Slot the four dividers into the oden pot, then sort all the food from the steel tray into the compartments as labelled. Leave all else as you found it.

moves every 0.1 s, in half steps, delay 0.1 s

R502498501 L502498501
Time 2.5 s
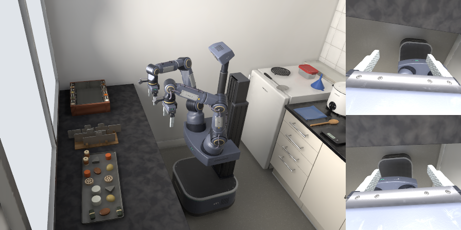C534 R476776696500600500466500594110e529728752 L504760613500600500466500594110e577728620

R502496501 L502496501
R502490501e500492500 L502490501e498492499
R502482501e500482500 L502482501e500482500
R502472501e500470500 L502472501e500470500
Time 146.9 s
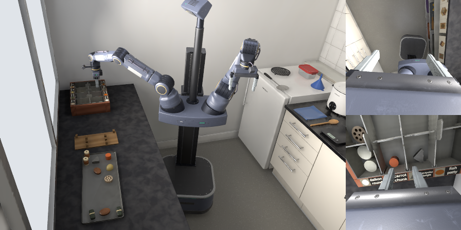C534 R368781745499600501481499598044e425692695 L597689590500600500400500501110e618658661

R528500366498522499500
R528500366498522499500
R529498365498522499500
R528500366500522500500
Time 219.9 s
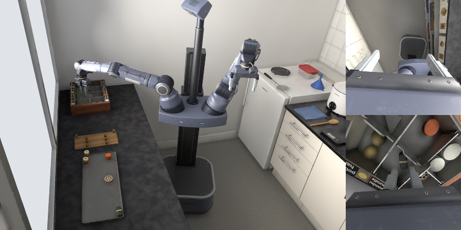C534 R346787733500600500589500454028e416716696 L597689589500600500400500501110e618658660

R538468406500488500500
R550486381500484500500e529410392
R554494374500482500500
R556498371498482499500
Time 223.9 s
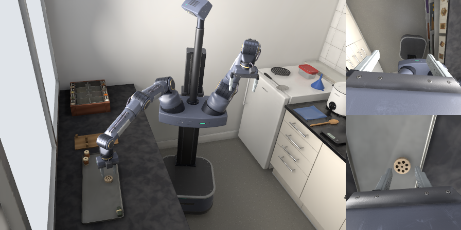C534 R426807541500600501590500543052e464725605 L598689589500600500400500501110e618658660

R501534503
R501514503
hold
hold
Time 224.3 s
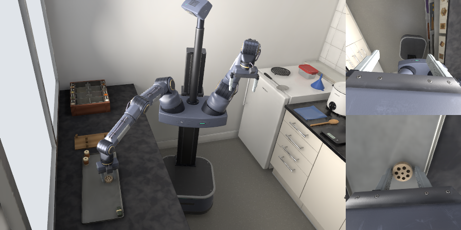C534 R426814541500600500590500543052e463728605 L597689589500600500400500501110e618658660

R502496501500502500497
R502498501500502500496
R501498503
hold
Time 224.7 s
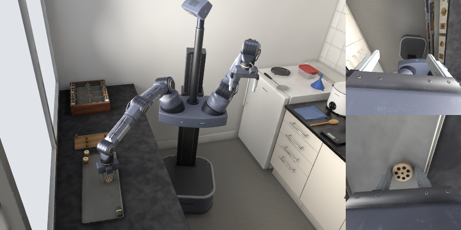C534 R426814541500600501591500542052e463729605 L597689589500600500400500501110e618658660

hold
hold
hold
R501498503498500499497
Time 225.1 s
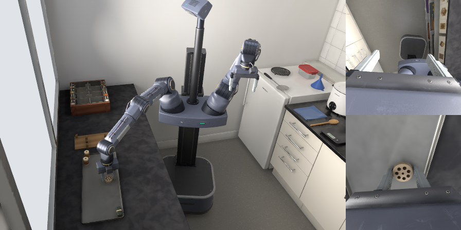C534 R426814541500600501591500542048e463729605 L597689589500600500400500501110e618658660

hold
R501498503500500500497
hold
hold
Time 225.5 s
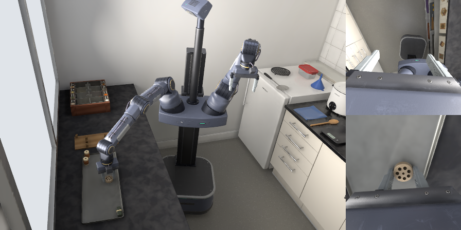C534 R426814541500600500591500542044e463729605 L597689589500600500400500501110e618658660

hold
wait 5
R501474503
R500450504
R501428505499498502500
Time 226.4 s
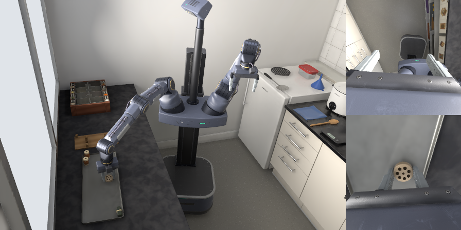C534 R426809541500600500591500542043e463725606 L597689589500600500400500501110e618658660

R498424515499496502500
R481438545500490500500
R464460579500482500500
R449476609500476500500
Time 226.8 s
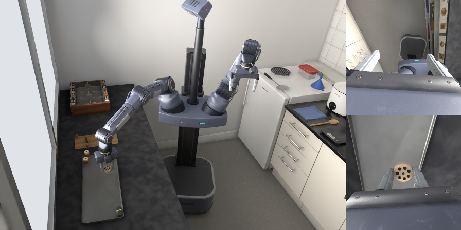C534 R422798550500600500587500548043e463709610 L598689589500600500400500501110e618658660

R445480625500470500500
R442484630501470498500
R440484634503468499500
R441486632502470501500
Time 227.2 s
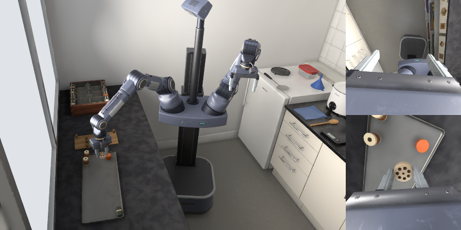C534 R409794576500600500575500566043e456693622 L597689589500600500400500501110e618658660

R444484627500470500500
R442484630500470500500
R442484630500470500500
R443484628502470501500
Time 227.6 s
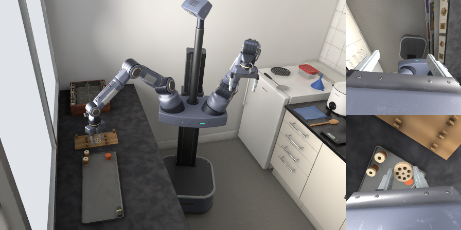C534 R397791602500600499559501581043e449685636 L597689589500600500400500501110e618658660

R442482630502468501500
R442484630500468500500
R443484628500470500500
R440484634501470498500
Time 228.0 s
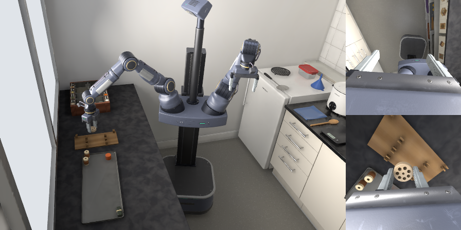C534 R384788629500600500540501592043e442681650 L597689589500600500400500501110e618658660

R444484627501470498500
R441484627502470501500
R443482628501468503500 L503500502
R442484630500468500500
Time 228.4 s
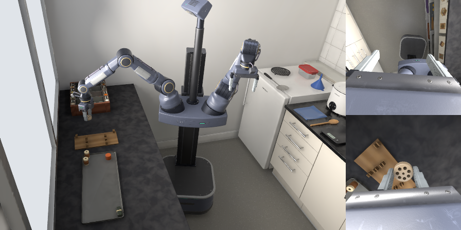C534 R371785655500600500519500598043e435682661 L597689589500600500400500501110e618658660

R442484630500468500500
R443488628500470500500
R441488632502470501500
R441492632500470500500
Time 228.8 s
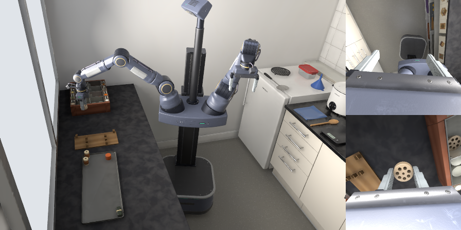C534 R358783681500600500497500600043e427689673 L597689589500600500400500501110e618658660

R443494628500470500500
R446498623499470502500
R451502615501472503500
R464514583499480502500
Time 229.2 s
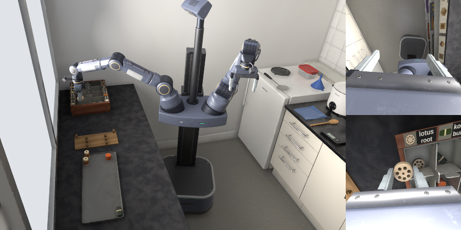C534 R346783707500600500476500597043e419703687 L597689589500600500400500501110e618658660

R479522548500488500500
R490516522
hold
R502496501501500503500
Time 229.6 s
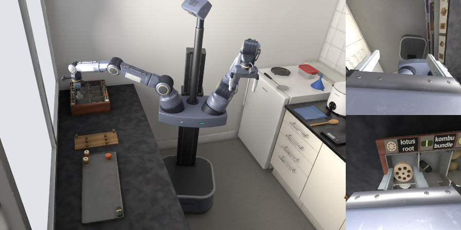C534 R342786713500600500471500596043e416712692 L597689589500600500400500501110e618658660

R503498499
hold
R502502501
R502518501
